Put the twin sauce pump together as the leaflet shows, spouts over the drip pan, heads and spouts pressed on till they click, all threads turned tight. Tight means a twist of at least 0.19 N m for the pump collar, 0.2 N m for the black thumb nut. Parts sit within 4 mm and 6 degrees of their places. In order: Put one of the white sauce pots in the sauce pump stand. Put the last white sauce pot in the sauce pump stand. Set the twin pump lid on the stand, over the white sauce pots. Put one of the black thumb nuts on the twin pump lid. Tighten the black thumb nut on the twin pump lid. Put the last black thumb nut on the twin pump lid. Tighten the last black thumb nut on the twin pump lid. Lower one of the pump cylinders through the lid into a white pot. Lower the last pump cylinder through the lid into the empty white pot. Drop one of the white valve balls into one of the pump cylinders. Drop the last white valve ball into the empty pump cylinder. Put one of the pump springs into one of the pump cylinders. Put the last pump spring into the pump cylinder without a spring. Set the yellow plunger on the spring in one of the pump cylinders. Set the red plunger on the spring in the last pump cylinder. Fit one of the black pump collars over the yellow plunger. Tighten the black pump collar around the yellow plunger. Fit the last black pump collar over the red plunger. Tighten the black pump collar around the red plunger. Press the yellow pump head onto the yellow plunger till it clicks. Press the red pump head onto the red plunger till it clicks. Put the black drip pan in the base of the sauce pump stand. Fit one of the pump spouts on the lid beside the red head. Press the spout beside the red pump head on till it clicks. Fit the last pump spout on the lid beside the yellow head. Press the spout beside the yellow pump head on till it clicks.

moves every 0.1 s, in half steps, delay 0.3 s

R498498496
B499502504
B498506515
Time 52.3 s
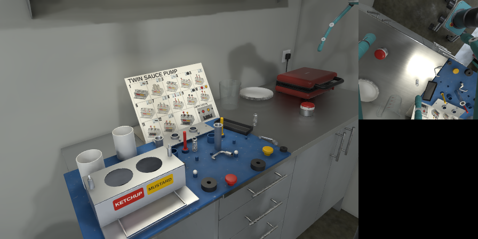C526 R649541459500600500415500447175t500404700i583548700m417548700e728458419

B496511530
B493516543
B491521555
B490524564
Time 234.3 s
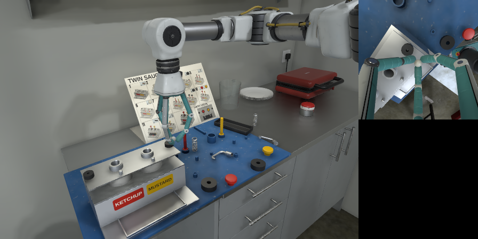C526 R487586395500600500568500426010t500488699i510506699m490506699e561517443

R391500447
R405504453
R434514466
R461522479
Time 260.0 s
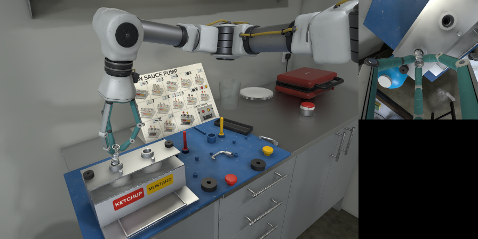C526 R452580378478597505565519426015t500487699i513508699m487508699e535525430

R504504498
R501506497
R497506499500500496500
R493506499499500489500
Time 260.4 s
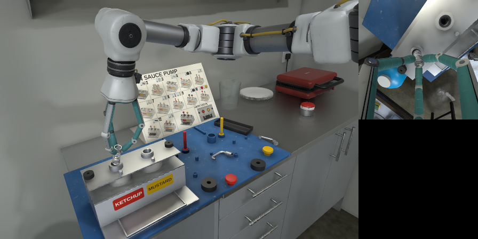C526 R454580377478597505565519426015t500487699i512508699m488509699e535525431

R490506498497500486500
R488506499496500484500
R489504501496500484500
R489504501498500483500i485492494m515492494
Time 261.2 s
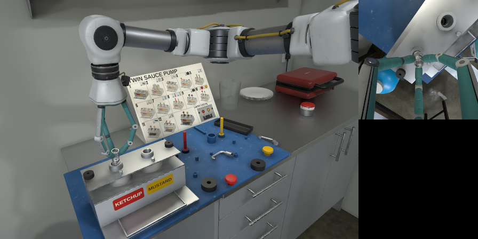C526 R451583378493600502567507426015t500487699i512508699m488508699e529526426

R499510498499500494500
R501510497
R502510499
R502510499500500500500
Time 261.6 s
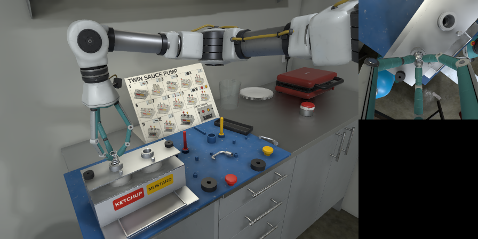C526 R450585378501600501567500426015t500487699i512508699m488508699e525527423

R501510497
R503510496
R503510496
R503508496
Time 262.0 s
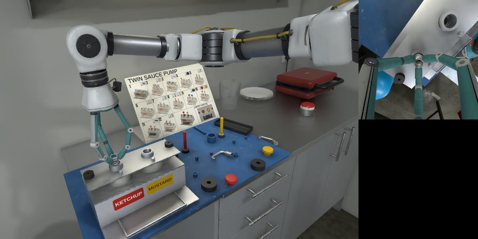C526 R450588378502600500567499426015t500487699i512508699m488508699e524528422

R503504496
hold
hold
R503498496
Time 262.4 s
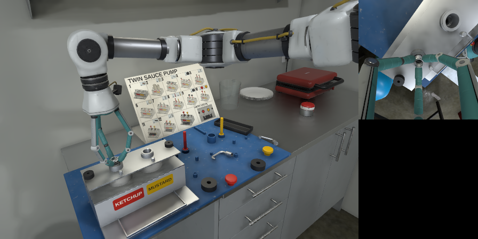C526 R449590378502600500567499426015t500487699i513508699m488508699e524528422

hold
hold
hold
hold
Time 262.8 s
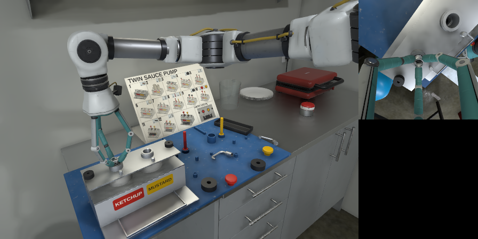C526 R449590378502600500567499426015t500487699i513508699m488508699e525529422

hold
hold
hold
hold
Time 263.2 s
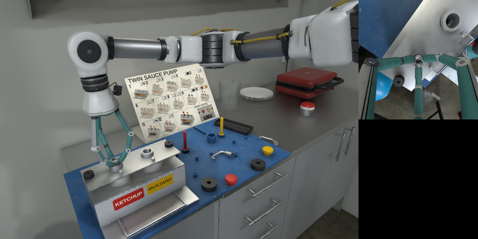C526 R449590378502600500567499426015t500487699i513508699m488508699e525529422

Rt500504499i492496498m508496498
Rt500501500i500500501m500500501
Rt500499500i501501500m499501500
Rt500499499i501501499m499501499
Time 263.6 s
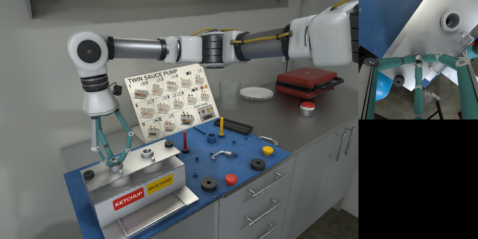C526 R449590378502600500567499426015t500487699i513508699m488508699e525529422

Rt500498499i501501499m498501499
Rt500498500i502501500m498501500
Rt500494500i504502500m495503500
Rt500494501m496502500
hold
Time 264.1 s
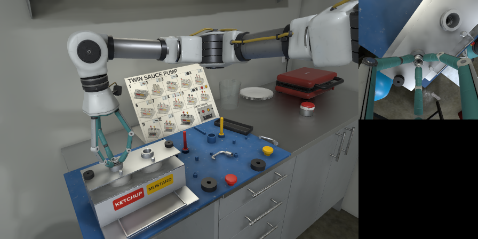C526 R449590378502600500567499426020t500484699i515509699m486509699e524529422

hold
hold
hold
R508490503
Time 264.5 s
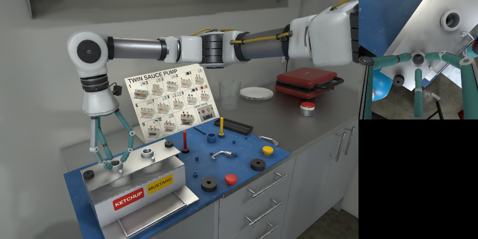C526 R449590378502600500567499426031t500478700i519511699m481511699e524529422

R517478512
R536474531
R560484557
R579498577
R591506589
R595510591
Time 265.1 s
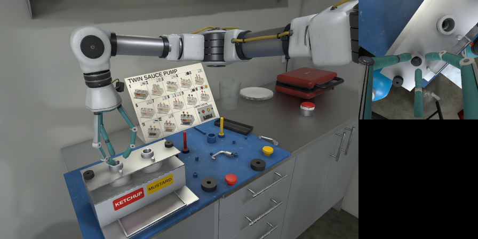C526 R452587381502600500567499426031t500478700i519511699m481511699e527528424

R595510591500500500500
R595510591
R595510591
R595510591500500500500
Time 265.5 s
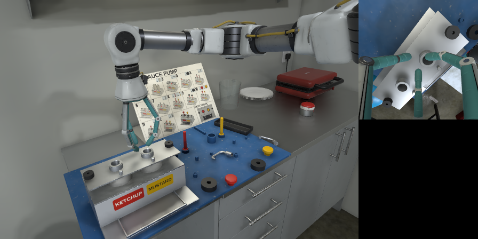C526 R467588396502600501567499426031t500478700i519511699m481511699e545525436

R594510590
R595510591
R595510591500500500500
R595510591
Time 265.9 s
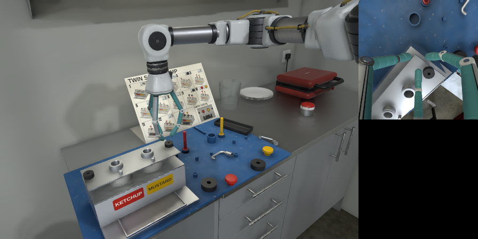C526 R484591414501600501567500426031t500478700i519511699m481511699e567518445

R595510591e603444496
R595510591e596450490
R595510591e587452486
R595510591498500501500e579460483
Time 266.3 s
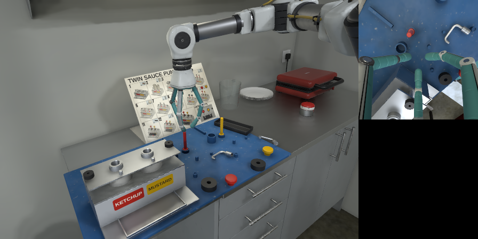C526 R502593431501600501568500426031t500478700i519511699m481511699e588507447

R595510591
R591510589501500502500
R586512582
R571514565
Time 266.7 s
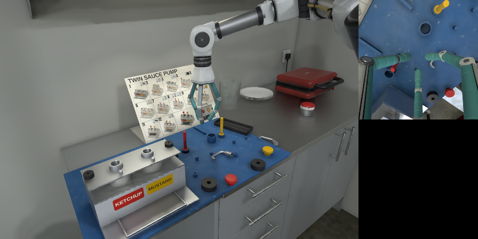C526 R519596448501600500567499426031t500478700i519511699m481511699e604498444

R550516547
R529514526
R512508510
R503500501
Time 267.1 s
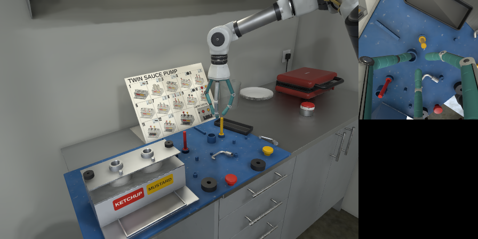C526 R534598463500600500568500426031t500478700i519511699m481511699e615492441

hold
hold
hold
hold
R498498496
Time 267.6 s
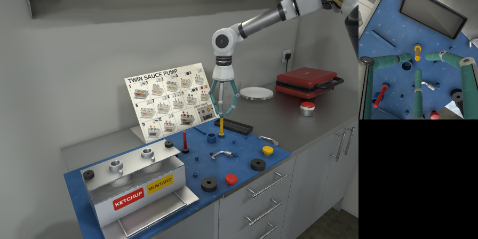C526 R538600467500600500567500426031t500478700i519511699m481511699e617492440

hold
R498498496
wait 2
R499506498t500501500m500499500
R499514498
R501522497
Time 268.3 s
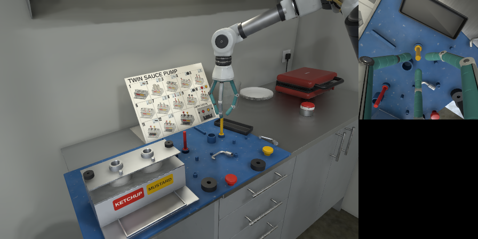C526 R538601467500600500567500426031t500478700i519511699m481511699e616492440

R501526497
R501524497
R500516496
R500508496
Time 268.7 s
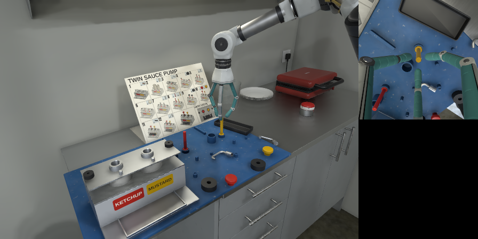C526 R538604467500600500568500426030t500479700i519511699m481511699e615493441

hold
hold
R501498497
hold
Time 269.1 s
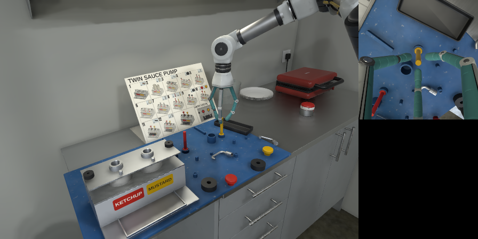C526 R538607467500600500567500426030t500479700i519511699m481510699e614493441

Rt500503500i498499500m502499500
Rt500505500i496498500m504498500
Rt500505500i496498500
Rt500505500i496498500m504498500
Rt500505500i496497500m504498500
Rt500505500m504498500
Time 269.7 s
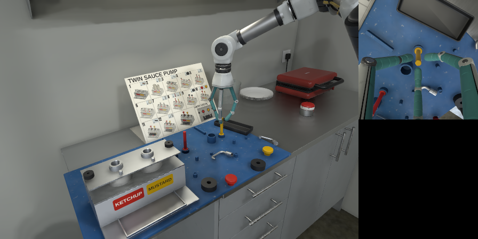C526 R538607467500600500567500426023t500483700i516510699m484509699e614494441

Rt500505500i496498500m504498500
Rt500505500i496498500m504498500
Rt500505500m504498500
Rt500502499i498498499m502499499
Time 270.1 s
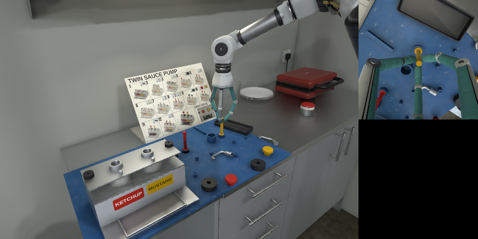C526 R538607467500600500567500426012t500489700i512507699m489507699e614494441

Rt500506497i493495497m507496497
Rt500510496i487492495m512493495
R501494497t500511496i486492494m513492494
R500476496e504508500
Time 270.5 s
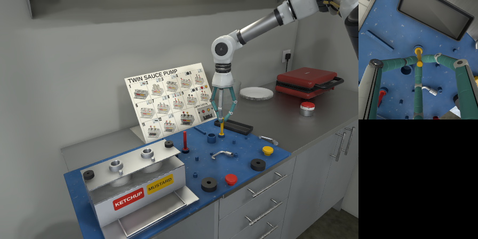C526 R538607467500600500567500426009t500492700i511507700m490506700e614494441

R495454489i486492494
R479434470t500506498i491494496m509495497
R460424451
R440428429
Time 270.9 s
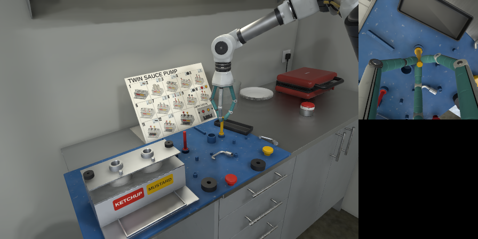C526 R538605467500600500567500426006t500493699i510506699m491505699e615494441

R427436416
R421444408
R417448405e441532520
R417448405e432540520
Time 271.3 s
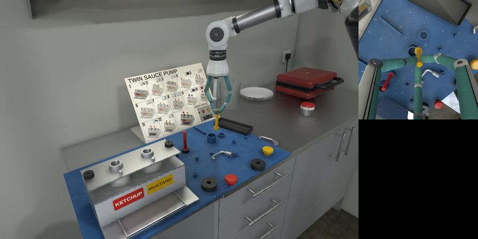C526 R530592458500600501567501426007t500493699i510506699m491505699e615492441

R417448405498500501500e425546520
R419450404
R419448404
R419448404
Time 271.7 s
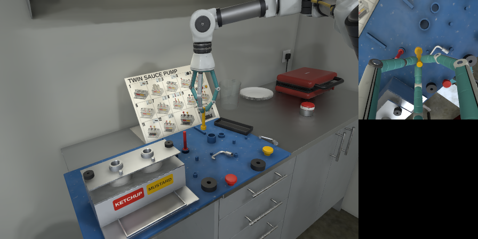C526 R514583441500600501567501426007t500493699i510506699m491505699e604497444

R419450404
R418454402i490495496
R418458402
R419468400
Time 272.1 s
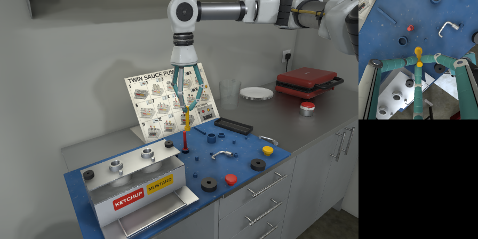C526 R499574424500600500567500426007t500493699i510506699m491505699e587506447

R419476400
R421488405
R429498415
R451512437
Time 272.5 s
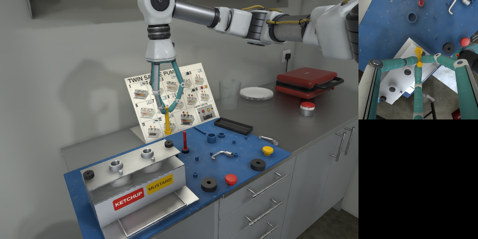C526 R483567407500600500567500426007t500493699i510507699m491505699e563517444

R471518461m510496496
R491516482
hold
hold
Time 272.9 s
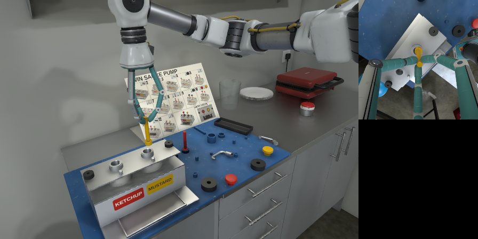C526 R470568393500600500567500426007t500493699i510507699m491505699e544523436

hold
hold
hold
hold
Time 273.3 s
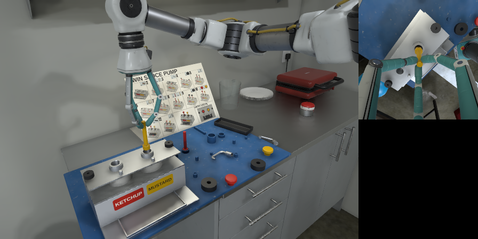C526 R470570392500600500567500426007t500493699i510507699m491506699e542524435

R504496498
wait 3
R504498498
R504502498
R504506498
R503510496
R503510496
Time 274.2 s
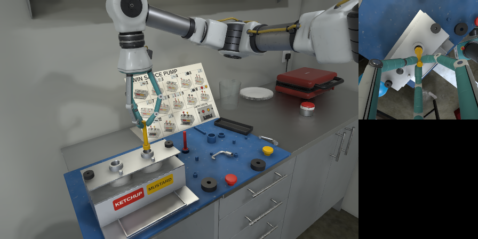C526 R470570392500600500567500426007t500493699i510507699m491506699e542524435

R503510496
R504510498
R504512498
R502512499
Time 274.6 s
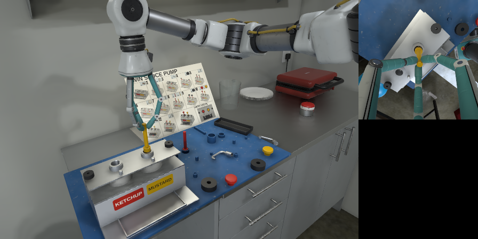C526 R470572392500600500567500426007t500493699i510507699m491506699e543525435

R501510497
R501510497
R503510496
R503510496
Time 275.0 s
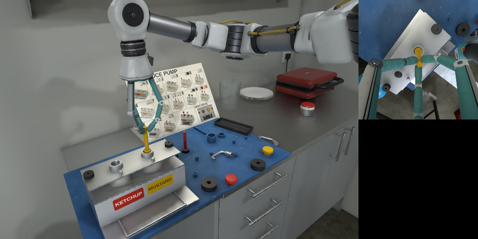C526 R470575392500600500567500426007t500493699i510507699m491506699e544525436

R504510498
R504510498
hold
hold
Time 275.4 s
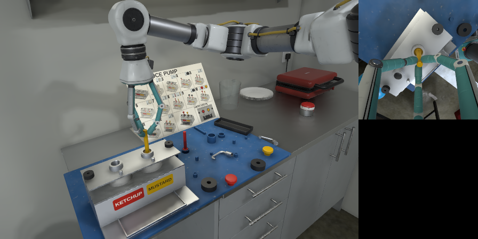C526 R470577392500600500567500426007t500493699i510507699m491506699e544526436

hold
Rt500504498i492496497m508497497
Rt500501499i497499499m503499499
Rt500499500i501500500m499500500
Rt500499500i501501500m499501500
Rt500498500i501501500m498501500
Rt500498500i502501500m498501500
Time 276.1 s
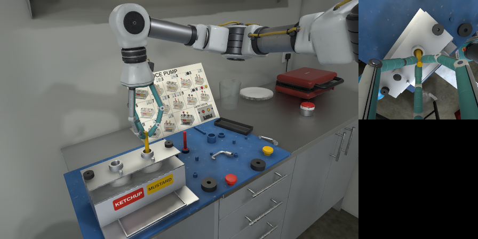C526 R470578392500600500567500426010t500491699i511507699m490506699e544526436

Rt500493500i505502500m495503500
Rt500489500i508504500m493504500
Ri505503500m495503500
Ri502501500
R503494496m499500500
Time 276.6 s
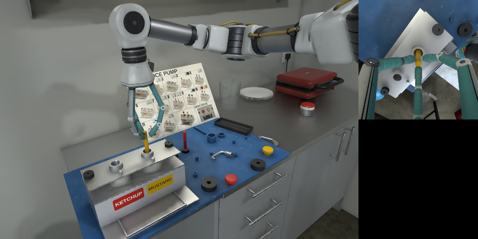C526 R470578392500600500567500426019t500486699i515509699m486509699e544526436

R503484496
R501470497
R501464497
R503466496
